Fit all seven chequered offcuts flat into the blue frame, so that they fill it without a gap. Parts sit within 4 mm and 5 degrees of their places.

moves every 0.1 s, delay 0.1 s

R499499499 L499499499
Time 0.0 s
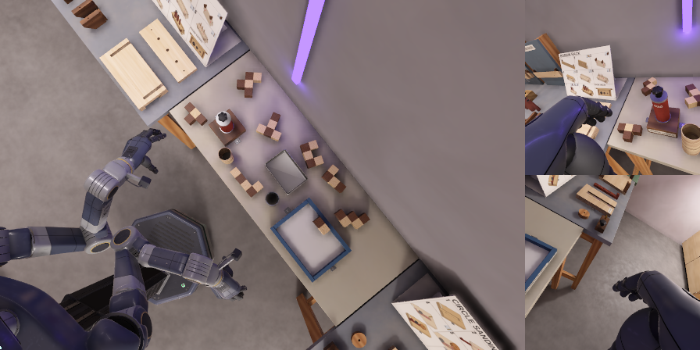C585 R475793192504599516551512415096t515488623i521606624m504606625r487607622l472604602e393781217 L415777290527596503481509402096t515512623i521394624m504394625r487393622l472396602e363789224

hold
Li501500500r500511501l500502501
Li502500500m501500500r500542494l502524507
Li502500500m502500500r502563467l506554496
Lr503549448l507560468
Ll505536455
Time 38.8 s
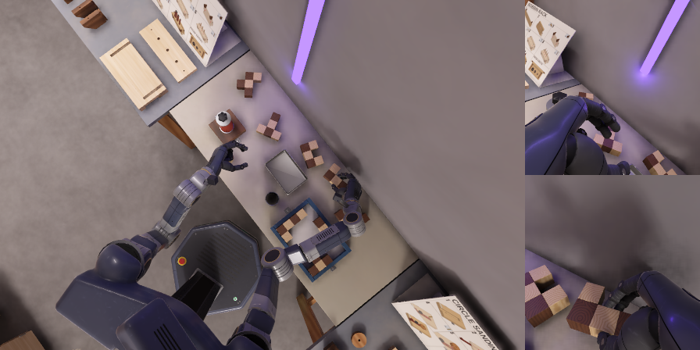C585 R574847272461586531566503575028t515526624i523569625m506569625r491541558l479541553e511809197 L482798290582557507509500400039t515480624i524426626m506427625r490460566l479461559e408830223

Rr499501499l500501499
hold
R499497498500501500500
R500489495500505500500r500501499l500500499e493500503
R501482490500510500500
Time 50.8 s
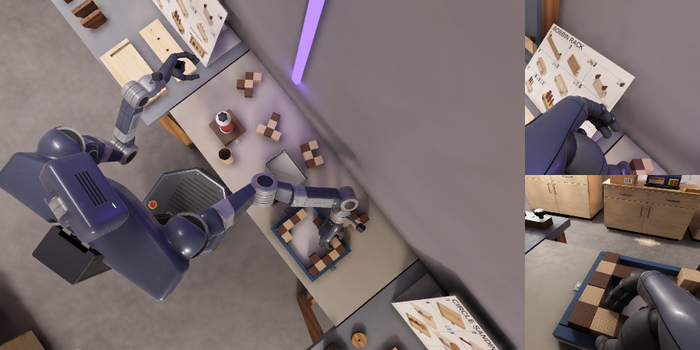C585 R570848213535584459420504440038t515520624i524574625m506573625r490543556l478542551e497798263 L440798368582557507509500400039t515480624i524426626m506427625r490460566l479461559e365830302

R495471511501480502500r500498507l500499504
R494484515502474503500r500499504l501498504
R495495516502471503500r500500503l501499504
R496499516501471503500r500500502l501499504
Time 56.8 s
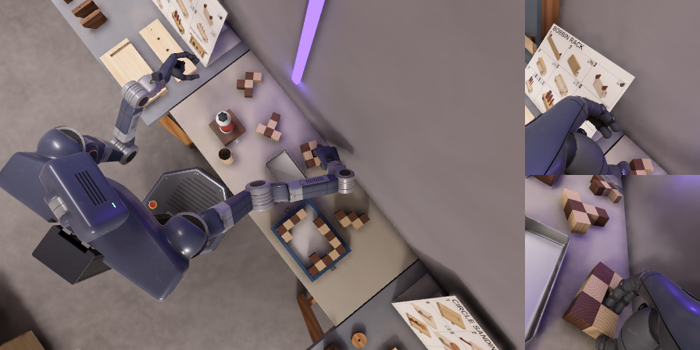C585 R558855295500600500468500595035t515521624i524572625m506571625r490540566l479539559e495804257 L440798368582557507509500400039t515480624i524426626m506427625r490460566l479461559e365830302

Rt500499500i500495500m500495500
Rt500499500i500495500m501500500
Rt501510498i499496499m500497499r500500499
Rt502521495i499494498m500493497r500500497l500501498
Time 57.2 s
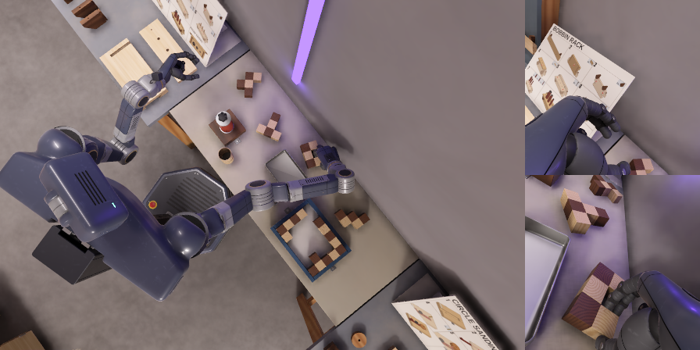C585 R557855295500600500468500595030t515522625i524567626m506568625r490540566l479539559e495804257 L440798369582557507509500400039t515480624i524426626m506427625r490460566l479461559e365830302

Rt502528492i499490497m499489496l501500497
R499496500t502525493i499488497r500500497l501501497
R499492500t502525492i498487496m500488495r500500497l501501498
R499487500i498487496r500500497l500500498
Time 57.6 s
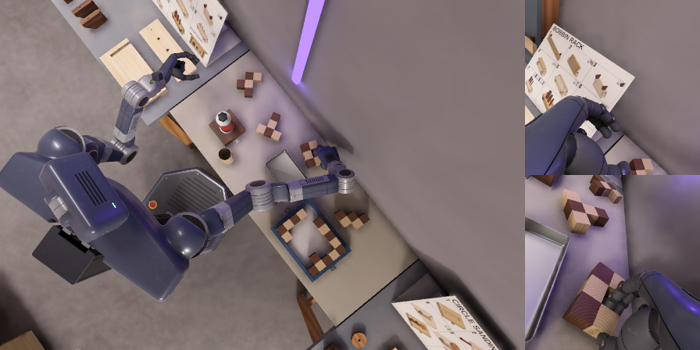C585 R558854295500600500468500595028t515525624i524568626m506568625r490540562l479540556e496804257 L440798368582557507509500400039t515480624i524426626m506427625r490460566l479461559e365830302

R498483500r500500497l500500498
R498481499e500496507
R498482499r500501497l500501498e500495506
R499487500
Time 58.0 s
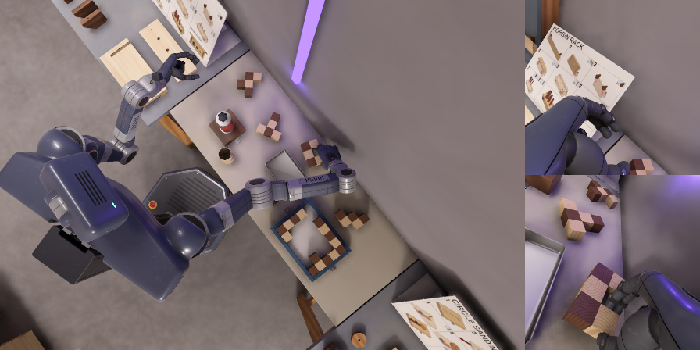C585 R557847295500600500468500595027t515525624i524567625m507568625r491541559l479540553e495803259 L440798369582557507509500400039t515480624i524426626m506427625r490460566l479461559e365830302

R499493500
Rm499488496r499501498l500501498
hold
hold
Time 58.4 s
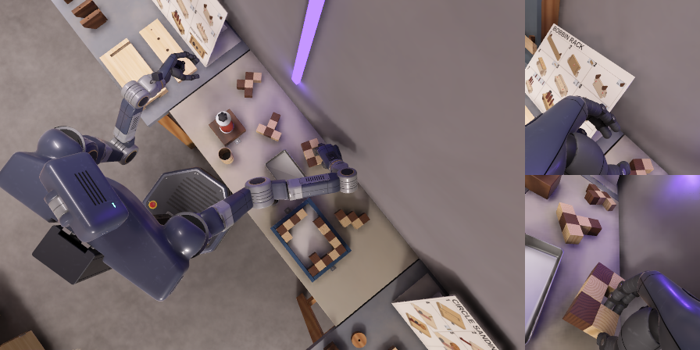C585 R557846295500600500468500595027t515525624i523568625m507568625r490542556l478541551e495803259 L440798368582557507509500400039t515480624i524426626m506427625r490460566l479461559e365830302

R498489496500504500500
R498480491500509500500
R497481484500516500500
R495489477500523501500
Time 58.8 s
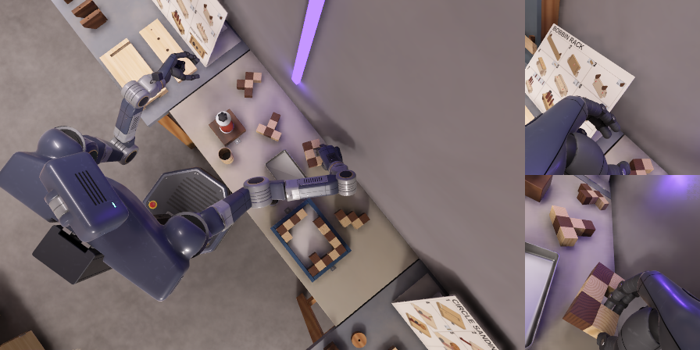C585 R557840291500600500481500598027t515525624i523568625m507568625r490542556l478542551e492805259 L440798369582557507509500400039t515480624i524426626m506427625r490460566l479461559e365830302

R494494473500527501500
R494496471500528501500
R495497471500528500500
R495498471500528500500
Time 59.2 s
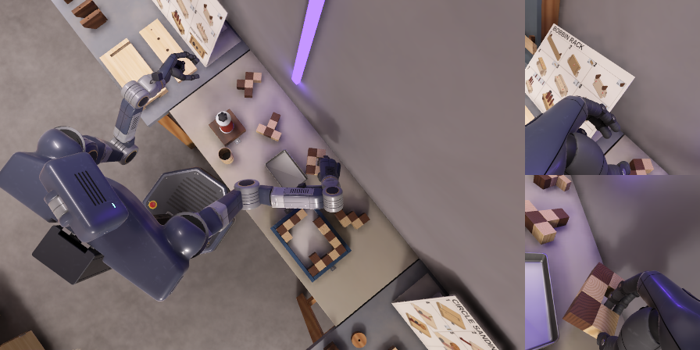C585 R555838279500600501523499597027t515525624i523568625m507568625r490542556l478542551e482814257 L440798368582557507509500400039t515480624i524426626m506427625r490460566l479461559e365830302

R494498471500529501500
R494497471500529501500e479512499
R494497472500528500500e480510499
R495497472500528500500
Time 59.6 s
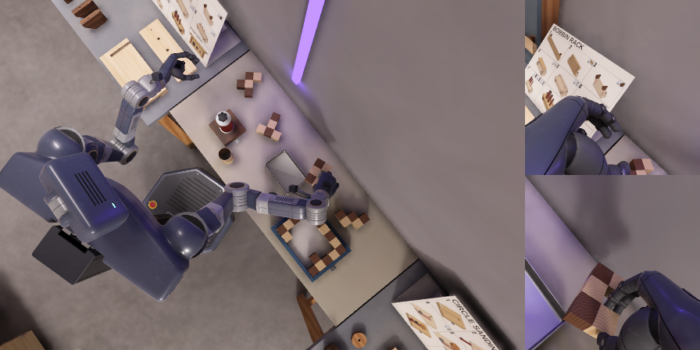C585 R553838268499600501558499582027t515525624i523568625m507568625r490542556l478542551e475819256 L440798368582557507509500400039t515480624i524426626m506427625r490460566l479461559e365830302

R495497471500528501500
R494497471500528501500
R494498472500529500500
R494498472500529500500
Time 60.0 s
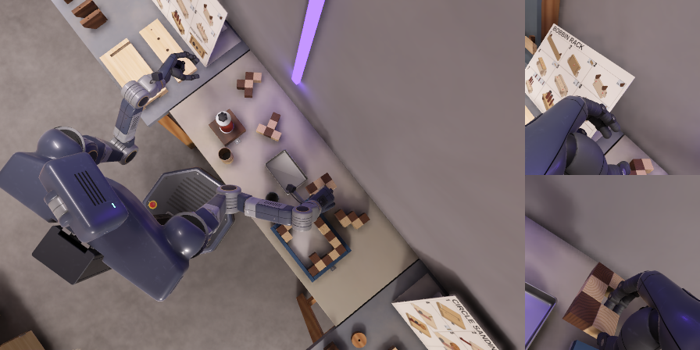C585 R551837254499600502589500545027t515525624i523568625m507568625r490542556l478542551e465824253 L440798368582557507509500400039t515480624i524426626m506427625r490460566l479461559e365830302

R494497471501528500500
R495497471501528499500
R495497471500529500500e489502501
R494497472500529500500e492501503
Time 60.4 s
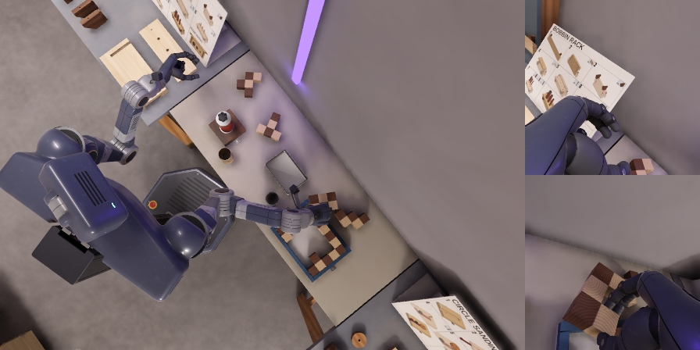C585 R550836243501600503600499509027t515525624i523568625m507568625r490542556l478542551e461826251 L440798368582557507509500400039t515480624i524426626m506427625r490460566l479461559e365830302

R494497472500528500500e494501503
R495497471500528500500e497500503
R495497472500529499500e500498505
R494498472500529499500
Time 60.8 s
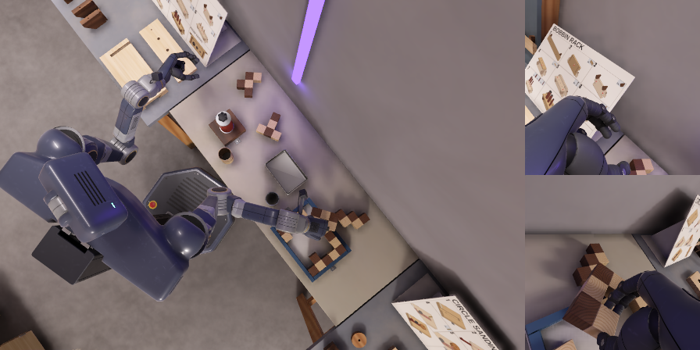C585 R548835231502600503594499466027t515525624i523568625m507568625r490542556l478542551e458826252 L440798369582557507509500400039t515480624i524426626m506427625r490460566l479461559e365830302

R494498472501528500500
R495499472501527500500
R496504476500524499500
R496511481499519499500
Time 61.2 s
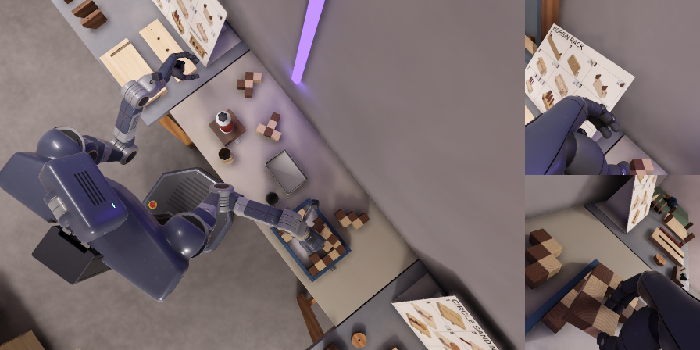C585 R546836218505600503569499428027t515525624i523568625m507568625r490542556l478542551e461824256 L440798369582557507509500400039t515480624i524426626m506427625r490460566l479461559e365830302

R497515488499512500500
R498516494500505500500
R498510498
hold
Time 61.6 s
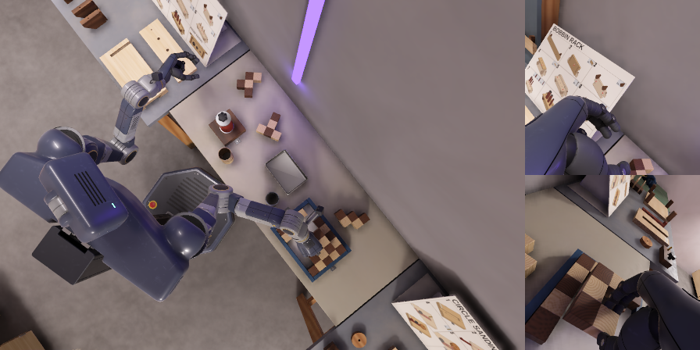C585 R545842214505600502561499420027t515525624i523568625m507568625r490542556l478542551e458825254 L440798368582557507509500400039t515480624i524426626m506427625r490460566l479461559e365830302

R499499500
hold
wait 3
R500499500
hold
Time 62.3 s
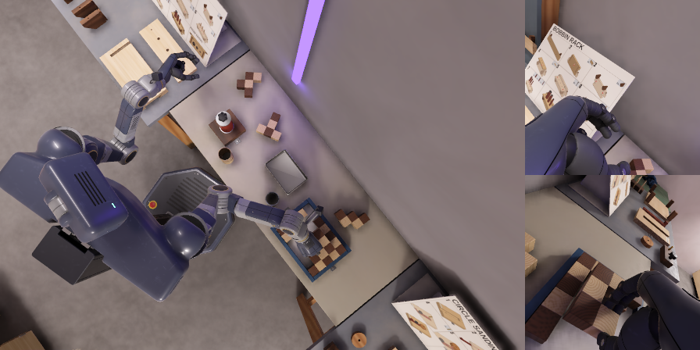C585 R545842215505600502561498421027t515525624i523568625m507568625r490542556l478542551e459825254 L440798368582557507509500400039t515480624i524426626m506427625r490460566l479461559e365830302

hold
hold
R499501499499500499500
R499503498
R499504498499499499500
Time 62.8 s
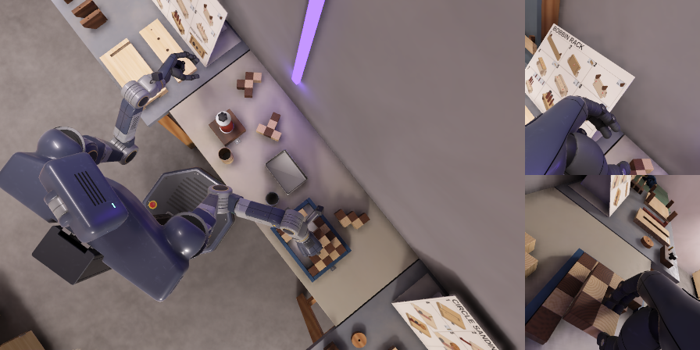C585 R545843215505600501561497421027t515525624i523568625m507568625r490542556l478542551e458826254 L440798369582557507509500400039t515480624i524426626m506427625r490460566l479461559e365830302

R500504499
R500503500
R500502501
R499501500
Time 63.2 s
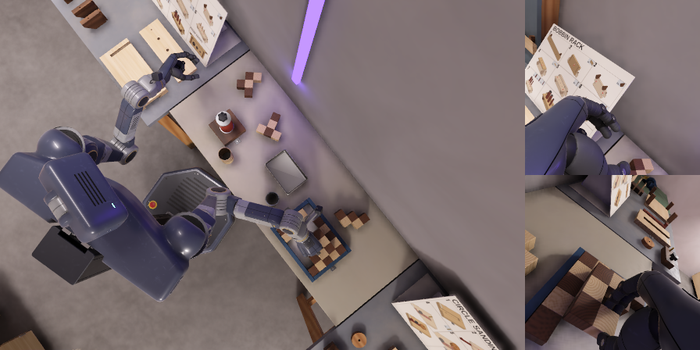C585 R546845214506600500561497421027t515525624i523568625m507568625r490542556l478542551e457826253 L440798368582557507509500400039t515480624i524426626m506427625r490460566l479461559e365830302

R497501498
R499503498
R501506498
R501508499500501500500
